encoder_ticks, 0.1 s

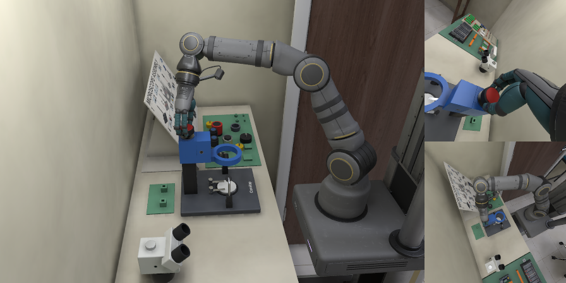R joints 49 28 38 64 19 87 -82, 497 -80 1063, 0 0 -100, 39 92 0, 32, tips 13 18 104, 20 62 105, 5 62 105. Torso joints 464. Base. Camera 468 766 1597, -4 -82 -57, -100 6 -2
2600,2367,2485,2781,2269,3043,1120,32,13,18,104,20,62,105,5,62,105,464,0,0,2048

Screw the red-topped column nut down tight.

2647,2180,2442,3000,2337,2805,1346,17,15,39,99,19,53,103,5,50,102,464,0,0,2048
